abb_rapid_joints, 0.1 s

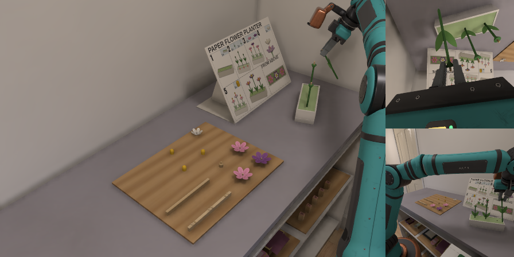R joints 41 22 67 28 87 -86, 759 -462 217, 33 32 -89, -70 71 0, 16. Camera -219 568 819, 73 -36 -58, -45 -89 -1
MoveAbsJ [40.6,22.4,67.3,27.6,87.5,-85.8], vmax, fine, tool0;
g_MoveTo 16.5;

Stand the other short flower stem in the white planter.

MoveAbsJ [40.6,22.4,68.8,27.7,86.3,-86.6], vmax, fine, tool0;
g_MoveTo 10.4;
